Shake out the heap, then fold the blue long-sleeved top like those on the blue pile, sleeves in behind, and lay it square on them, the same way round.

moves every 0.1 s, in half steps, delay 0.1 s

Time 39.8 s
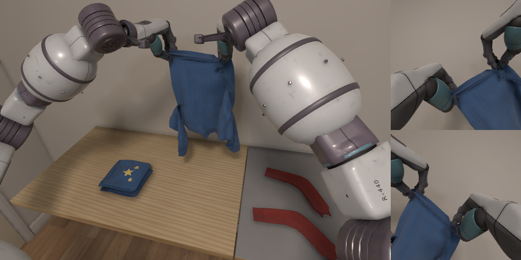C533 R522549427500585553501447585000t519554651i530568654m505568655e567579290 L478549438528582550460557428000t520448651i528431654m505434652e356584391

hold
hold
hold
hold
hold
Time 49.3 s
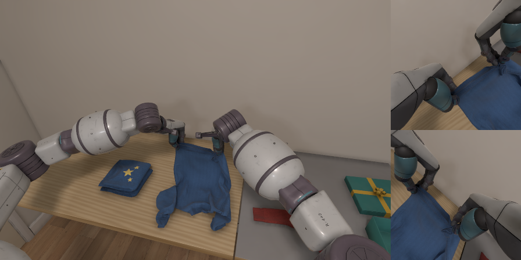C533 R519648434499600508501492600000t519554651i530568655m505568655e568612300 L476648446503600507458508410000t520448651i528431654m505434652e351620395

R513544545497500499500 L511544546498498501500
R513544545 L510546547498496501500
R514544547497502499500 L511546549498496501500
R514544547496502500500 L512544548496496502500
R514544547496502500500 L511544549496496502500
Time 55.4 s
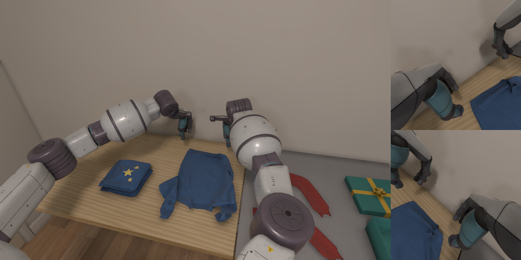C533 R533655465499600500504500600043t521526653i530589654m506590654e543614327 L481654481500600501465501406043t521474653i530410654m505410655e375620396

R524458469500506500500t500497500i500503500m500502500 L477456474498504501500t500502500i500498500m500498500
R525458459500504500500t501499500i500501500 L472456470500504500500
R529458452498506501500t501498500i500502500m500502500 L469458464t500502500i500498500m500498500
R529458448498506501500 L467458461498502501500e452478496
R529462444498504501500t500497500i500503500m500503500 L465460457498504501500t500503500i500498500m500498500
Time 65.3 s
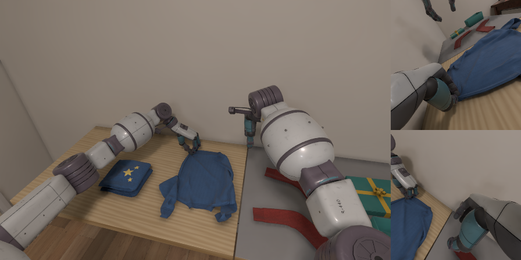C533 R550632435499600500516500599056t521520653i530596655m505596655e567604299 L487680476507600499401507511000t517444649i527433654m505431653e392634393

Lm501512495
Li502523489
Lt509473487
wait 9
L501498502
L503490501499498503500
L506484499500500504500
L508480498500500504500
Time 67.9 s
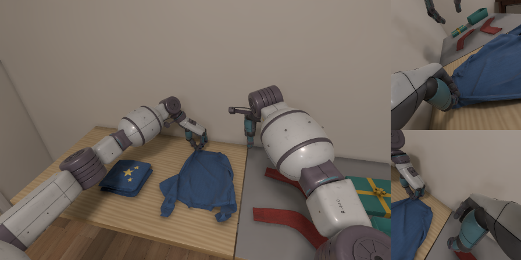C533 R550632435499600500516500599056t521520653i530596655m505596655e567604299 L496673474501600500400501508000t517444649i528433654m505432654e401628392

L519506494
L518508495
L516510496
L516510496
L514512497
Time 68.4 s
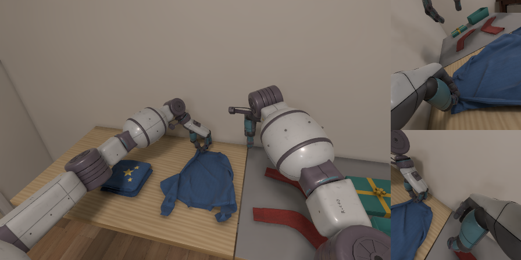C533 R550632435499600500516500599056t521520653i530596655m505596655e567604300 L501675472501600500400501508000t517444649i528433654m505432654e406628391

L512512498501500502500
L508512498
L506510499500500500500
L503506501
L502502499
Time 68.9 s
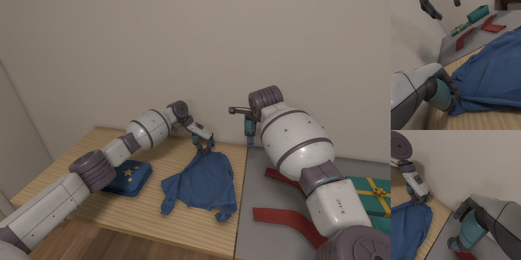C533 R550632435499600500516500599056t521520653i530596655m505596655e567604299 L503677472500600500400500508000t517444649i528433654m505432654e409628390

hold
hold
hold
L503502496
L506504490
L507504487
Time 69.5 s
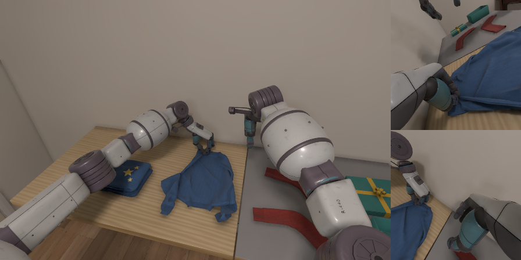C533 R550632435499600500516500599056t521520653i530596655m505596655e567604300 L504678471500600500400500508000t517444649i528433654m505432654e409629390

L508502489
L508500493t507482492i501516493m501509496
L507500496t505498500i501505498m501503499
L505500497t504513503i501494500m501495500
L505500497t504511504i500496501m501498500
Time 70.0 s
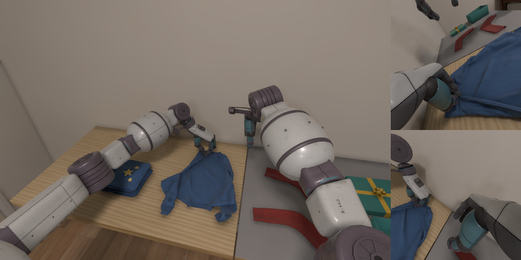C533 R550632435499600500516500599056t521520653i530596655m505596655e567604300 L506678469500600500400500508000t518444650i530433654m505431654e408631390

L507500496500498500500t504516504i500492501m501495500
L510500497500496500500t501507502i500496501m500498501
L510500497500494500500t500506500i500495500m500495500e497494504
L512498496t500500499i500500499m500499500
L510498497500496500500t500502500i500497500m500497500
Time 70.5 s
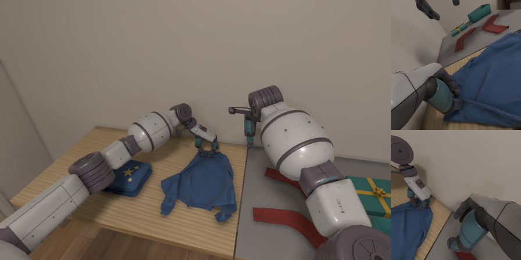C533 R550632435499600500516500599056t521520653i530596655m505596655e567604299 L508679468500600500400500505013t522459654i530425655m506426655e408630390

L511500494500496500500t500501500i500499500m500499500
L509500495500494500500t500504500i500495500m500496500
L508498498t500501500i500499500m500499500
L505494497500498500500t500504500i500496500m500496500
L505486497t500501500i500499500m500498500
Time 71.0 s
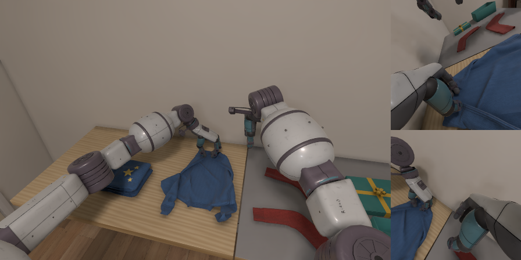C533 R550632435499600500516500599056t521520653i530596655m505596655e567604299 L510678467500600500400500501020t522462653i530422654m506422654e408630390

L503478496t500505500i500495500m500495500
L503472494t500501500i500499500m500499500
L502470495t500504500i500496500m500496500
L500468496t500501500i500499500m500499500
L494468494t500504500i500496500m500496500
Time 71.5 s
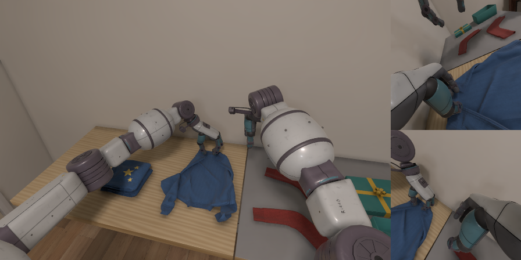C533 R550632435499600500516500599056t521520653i530596655m505596655e567604299 L511672466500600500400500501027t521466653i530418654m506418654e407628391

L487468489500502500500t500501500i500499500m500499500
L476468486t500505500i500496500m500496500
L468466483499502498500t500501500i500499500m500499500
L460464481t500505500i500496500m500496500
L453464476498502501500t500501500i500499500m500499500e434496513
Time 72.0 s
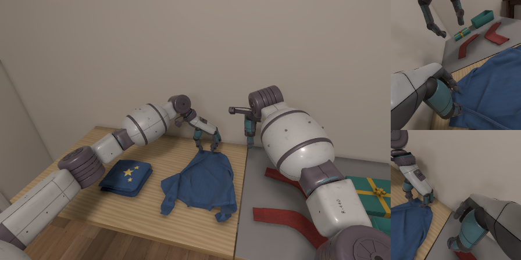C533 R550632435499600500516500599056t521520653i530596655m505596655e567604299 L507663463500600501400500502036t521470653i530414654m506414655e398627393

L448464471498504501500t500504500i500496500m500496500e429492511
L445464471t500501500i500499500m500499500e428494510
L441464471t500504500i500496500m500496500e424496507
L436466471497502499500t500501500i500499500m500499500
L435466469498504501500t500505500i500496500m500496500
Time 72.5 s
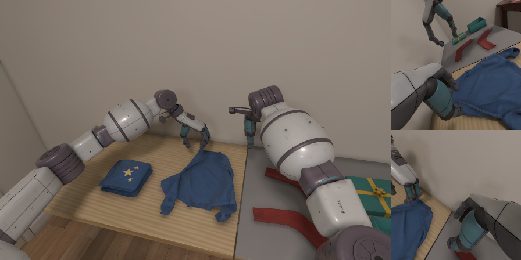C533 R550632435499600500516500599056t521520653i530596655m505596655e567604299 L492654455500600501400500504042t521473653i530411654m506410655e378626396

L437468468498504501500t500501500i500499500m500499500
L438468470t500505500i500496500m500496500
L439472472497502499500t500501500i500499500m500499500
L445476475t501504500i500496500m500496500e445492496
L455480479498502501500t501505500i500495500m500495500
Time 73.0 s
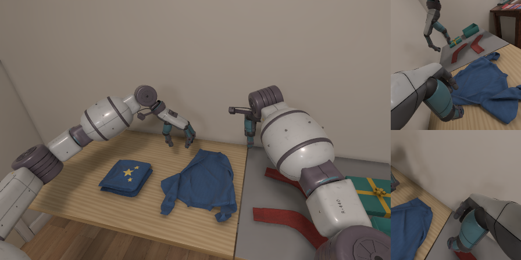C533 R550632435499600500516500599056t521520653i530596655m505596655e567604299 L475645447500600501400500506051t521478653i530406654m506406655e359626395

L473486487m500496500
L491496496498502501500t500503500
hold
hold
R495500491500514500500t500501500 L493500495
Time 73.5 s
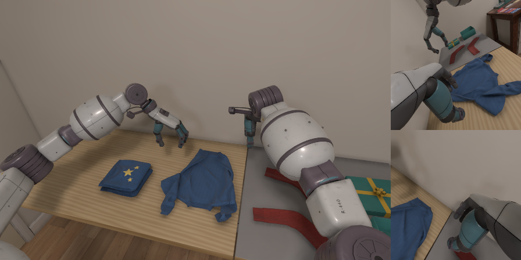C533 R550632435499600500516500599056t521520653i530596655m505596655e567604299 L469642444500600500400500508060t522482653i530402654m506402655e353625395

R489502483502526499500t500502500i500499500m500498500 L483500489500498500500
R486504478501530497500t500504500i500498500m500499500 L477500483
R485506476499532498500t500501500i500499500m500499500 L476502481500498500500
R484508475500532500500t500503500i500498500m500499500 L473504480
R483510473500530500500t500507499i500495499m500497499 L471504480500498500500
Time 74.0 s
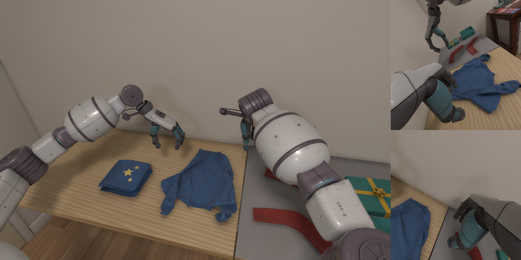C533 R547633430500600500537500593052t521522653i530595655m505595654e569602297 L465642440500600500400500506060t522482653i530402654m506402655e347625394

R481510469499530498500t500500499i500499500m501500500 L468502479
R478510469499530498500t500505500i500497500m500498500 L467500477498498501500
R478514469499530498500t500498501i500500501m500499501 L466500475e457498487
R480516468500530500500t500501500i500499500m500499500 L466502475499498498500
R479516466500530500500t501508499i500494499m500496499 L465502473499498498500
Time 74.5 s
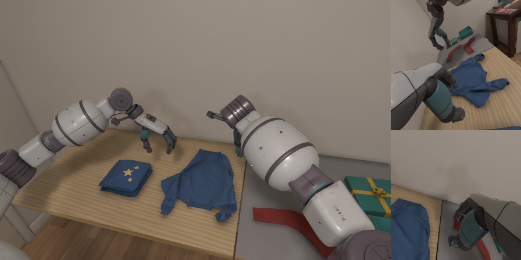C533 R542636422501600501562498578045t521526653i530591654m506593654e570601295 L456643434500600500400500504060t522482653i530402654m506402655e337627391

R477514467499530498500t500501500i500498500m500497500 L462502473498498501500
R476516468497530499500t500502500i500498500m500499500 L462502473
R477518467497530499500t499497501i500501501m500500501 L463502474500498500500
R478518469499530498500t500499500 L463504474
R478516469499530498500t500504500i500497500m500498500 L465502473498498501500
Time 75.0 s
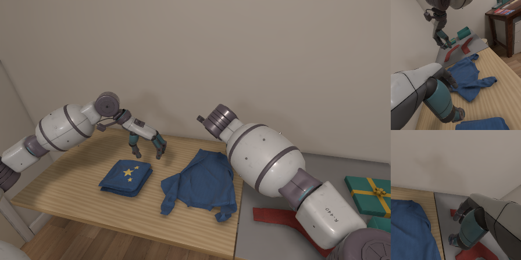C533 R537641413502600502582498557040t522529653i530588654m506590654e569601296 L446644427500600501400500502060t522482653i530402654m506402655e325628386

R478518471497530499500t500501500i500499500m500497500e487494518 L466502475
R479520473497530499500i500499500e486482517 L467502477
R478520473497528499500m500498500e488472511 L468502479500498500500
R479518473497526499500t499500500i500499500m500498500e486468512 L471502480
R479520473497526499500e486466512 L472500479500498500500e483498489
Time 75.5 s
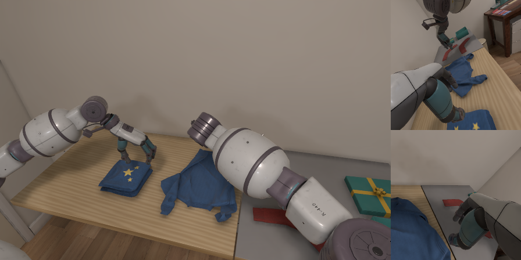C533 R531646405503600501595497532038t522529653i530587655m506588655e567598299 L437644420500600501400500501060t522482653i530402654m506402655e314628381

R480524472499526498500t500501500e483468511 L476502481e471490484
R479530473499524498500i500499500e484470513 L478504485497498499500e471490484
R479530473498524501500m500499500e481470515 L482500487
R478530471497526499500e483474514 L489500492500498500500
R478530471497526499500t500501500i500499500m500499500e478474519
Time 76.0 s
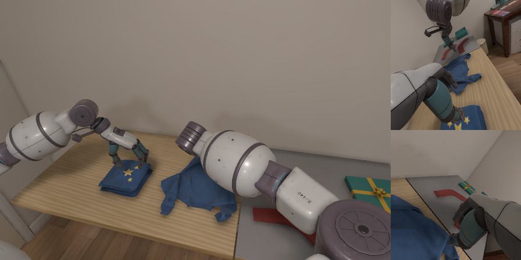C533 R525652397504600501599496509035t521530653i530586655m506586655e562590302 L431645415500600500400500499060t522482653i530402654m506402655e307627377

R477532474499524498500t500503499i500497499m500499499e477474520
R479532475499524498500t500502500i500499500m500499500e476472518
R479534475498524501500t500502500i500498500m500499500e475478521
R479530477498526501500t501505500i500497500m500498500e476474518
R480530476497526499500t501500500i500499500m500499500e469474523
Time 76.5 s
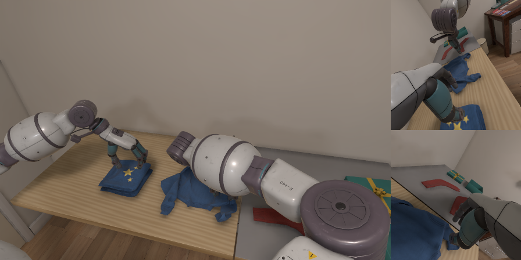C533 R519661390505600499599495486032t521532653i530584655m506584654e557583307 L430645415500600500400500498060t522482653i530402654m506402655e306627376

R481528478499524498500t500500501m500499500e471480522
R483528482499524498500t499499500e478490519
R486526483498526501500t499499500e480492518
R486524487498526501500t500501500i500499500m500499500e483500518
R489520488499522498500
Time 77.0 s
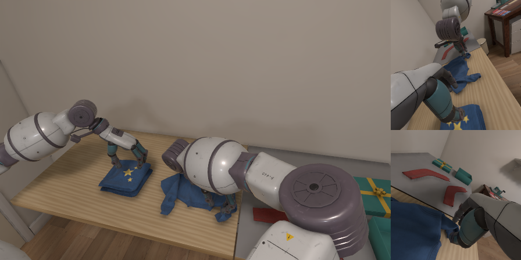C533 R514669384505600497593494463029t521533653i530583655m506583654e550578312 L430645415500600500400500498060t522482653i530402654m506402655e306626376

R493514492499514498500
hold
hold
hold
R493506499500496500500
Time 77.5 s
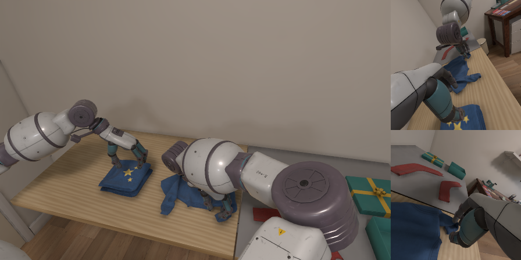C533 R513672382506600496588493452028t521534654i530582655m506582654e548580314 L430645415500600500400500498060t522482653i530402654m506402655e306626376

R488512502500494500500
R488516502500494500500
R489516501500494500500
R491516500500494500500
R495516498500494500500
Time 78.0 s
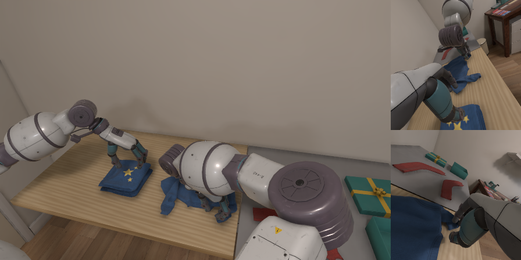C533 R510675383506600497590493456028t521534654i530582655m506582654e548581316 L430645415500600500400500498060t522482653i530402654m506402655e306626376

R501514497
R507512496
R513510495
R513510495
R509510495
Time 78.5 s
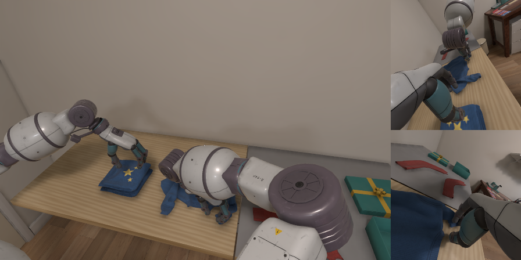C533 R511679382506600497591493459027t521534654i530582655m506582654e548583316 L430645415500600500400500498060t522482653i530402654m506402655e306626376

R504510498
hold
Ri500501500
Rt500499500
hold
R500502500
R500494500
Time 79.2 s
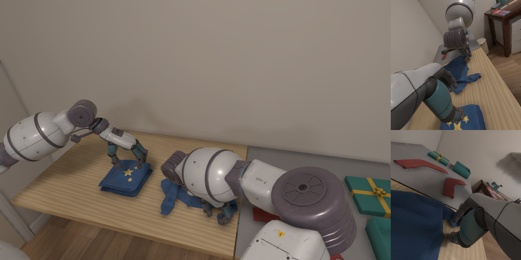C533 R512680381506600497591493459027t521534653i530582654m506582654e549584315 L430645415500600500400500498060t522482653i530402654m506402655e306626376

R501484502t500499500
R501480502
R502482499
R508490498
R514498497
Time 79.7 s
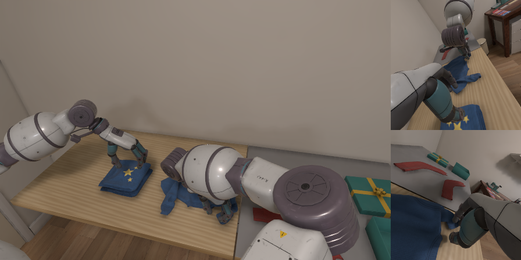C533 R513676381506600497591493459029t521533653i530582654m506582654e550582314 L430645415500600500400500498060t522482653i530402654m506402655e306626376

R518502495
R517504493
R511508496
R504514498e500500500
R500518500
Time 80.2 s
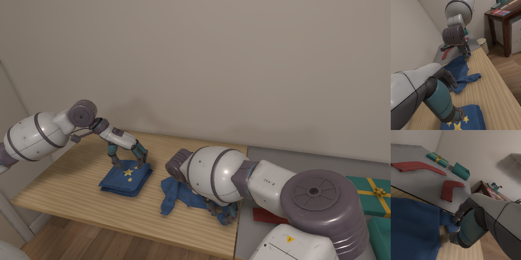C533 R517678380506600497591493459029t521533653i530582654m506582654e552583312 L430645415500600500400500498060t522482653i530402654m506402655e306626376

R498518501
R500512500
hold
hold
hold
Rt500501500i500499500
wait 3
Rt500502500i500499500m500499500
Rt500503500
R502506499t501508498i500495499m500498499
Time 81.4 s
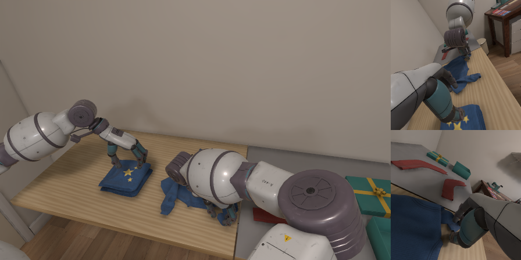C533 R516680380506600497591493459028t521534653i530582654m506582654e551583313 L430645415500600500400500498060t522482653i530402654m506402655e306627376

Rt502518495i500489497m500495498
Rt503526491i500483495m500491497
R501504502t502522492i500485495
Rt501516494i500488496m500493498
R500502500t501514495i499489496m500495499
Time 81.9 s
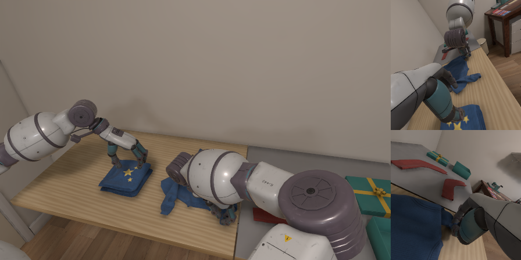C533 R517681380506600497591493459000t523553648i530571652m506573651e552584313 L430645415500600500400500498060t522482653i530402654m506402655e306627376

R502502499t502517493i499486495m500495499
Ri499485495m500496499
Rt502514495i500486496m500497500
R502504499t502515494i500485495
Rt502515495
Rt502519492i499482493m500496499
R504504500
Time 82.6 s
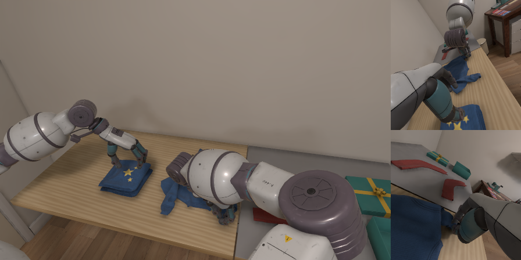C533 R517680380506600497591493459000t523555649i530571653m506568651e552584313 L430645415500600500400500498060t522482653i530402654m506402655e306626376

Rt503523489i500479492m501494498
Rt504525488i500478491
Ri500478491m501494497
Rt503526488i498478491m500493497
hold
Ri499477490
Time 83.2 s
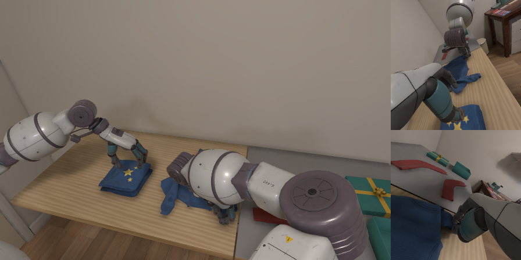C533 R517680380507600497591493459000t522555649i530571654m506566652e552583312 L430645415500600500400500498060t522482653i530402654m506402655e306627376

Rt505526487i502476490m501493497
R499506498
Rt505527487
Rt505527487
Ri502475490
R502502499499498503500m500492496
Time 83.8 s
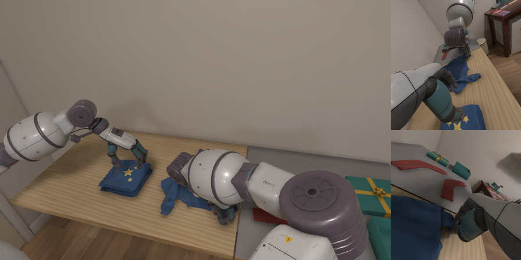C533 R517680380507600497591493459000t521555650i527571654m506566652e552583312 L430645415500600500400500498060t522482653i530402654m506402655e306626376

R502494495500496504500i503475489
R506486490502496504500t506529486
R509478488502494504500
R513474486502494504500
R514474488501494502500
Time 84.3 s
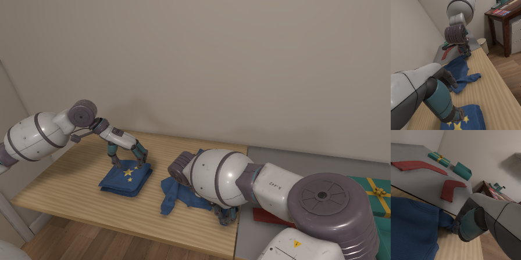C533 R519678378504600498592495462000t519554650i524570654m505565652e555582309 L430645415500600500400500498060t522482653i530402654m506402655e306627376

R521474489499492503500
R527476487499488503500i504475489
R535478485502486504500
R543480483502484504500e528486451
R550478484501484502500i495476489m501493497
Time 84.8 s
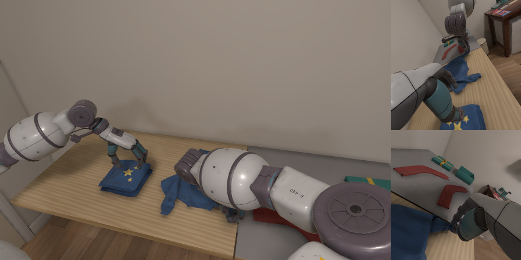C533 R525671375502600499596498471000t523556650i534569654m506564651e561578299 L430645415500600500400500498060t522482653i530402654m506402655e306627376

R554478482501484502500i493479490
R554482482501484502500
R553482485501484502500t504527486m501491496
R549484489501484502500i490485493
R547486495500482500500
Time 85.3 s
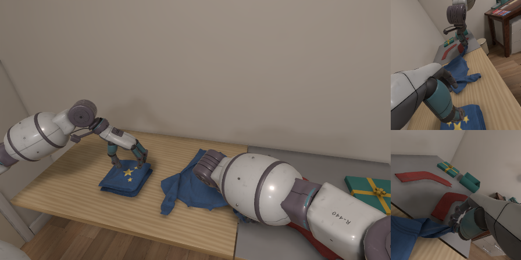C533 R539665371500600500599500486000t521559649i538562652m506566653e570577283 L430645415500600500400500498060t522482653i530402654m506402655e306626376

R548486501500480500500t505525487i493482491e526522456
R550488509500480500500t510524488i500477489m501488494e527530458
R556490515500480500500
R555490522502480499500m502486493e520526469
R553488526502480499500i501476489e520534473
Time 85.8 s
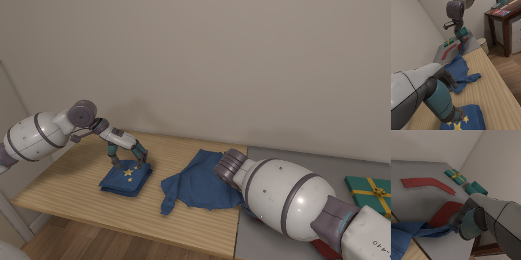C533 R553662372499600499600501504000t515561648i528566654m504568655e576581272 L430645415500600500400500498060t522482653i530402654m506402655e306627376

R551490527502480499500
R547490532502480499500
R542490536502480499500t510525488
R537492539502480499500
R534492541503478501500m502486493
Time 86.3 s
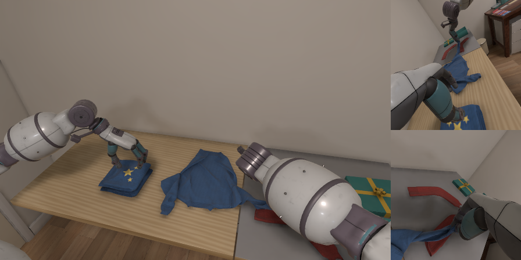C533 R566659380500600499597501523000t515561648i529565654m504568655e579586267 L430645415500600500400500498060t522482653i530402654m506402655e306626376

R531492545503478501500
R530492547502478499500e497500511
R527492549502478499500e494496515
R522492545502480499500
R517494532503484501500
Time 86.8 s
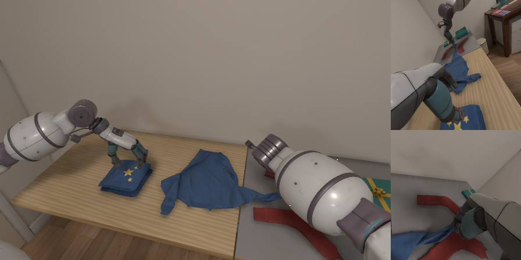C533 R575657392500600499590501543000t515561648i529565654m504568655e579587269 L430645415500600500400500498060t522482653i530402654m506402655e306626376

R509496516
R502500504502498499500
hold
hold
hold
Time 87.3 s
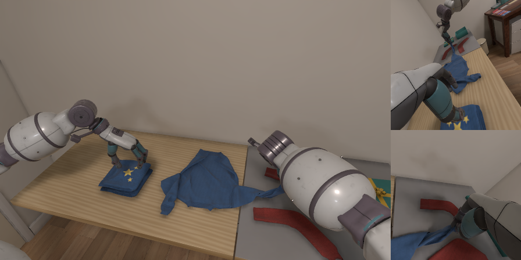C533 R577656396500600500587500549000t515561648i529565654m504568655e578587270 L430645415500600500400500499060t522482653i530402654m506402655e306627376

hold
R498502501
hold
hold
hold
R495486516500488500500
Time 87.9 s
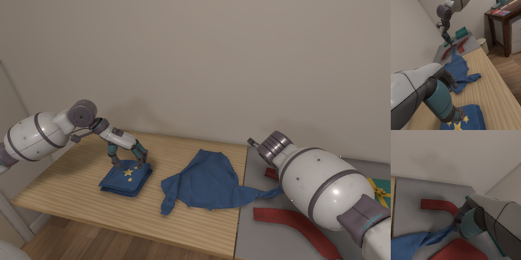C533 R577656396500600500587500549000t515561648i529565654m504568655e578587271 L430645415500600500400500498060t522482653i530402654m506402655e306627376

R489472531500476500500
R483460541500472500500
R476458545500472500500
R472454549501472502500
R469454548501472502500
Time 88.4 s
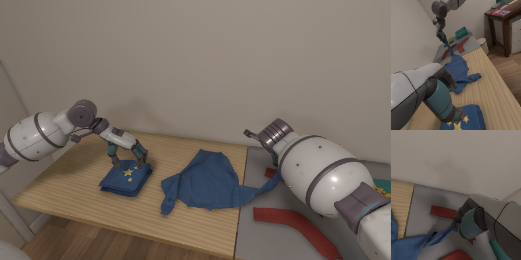C533 R572648406500600499574501567000t515562648i529564654m504568656e577586274 L430645415500600500400500498060t522482653i530402654m506402655e306627376

R466458546500472500500e485486526
R463462541502472499500e485484526
R458466536503472501500
R455468534501474502500
R453468535500474500500
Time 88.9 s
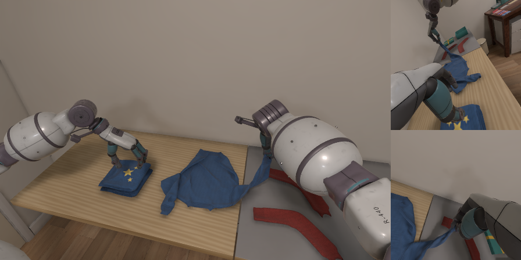C533 R562637417500600499554501584000t515562648i529563653m504568656e573582281 L430645415500600500400500498060t522482653i530402654m506402655e306626376

R448470535500472500500
R444472535501472502500
R444474535501472502500
R441476534502472499500e479490532
R440480532502472499500
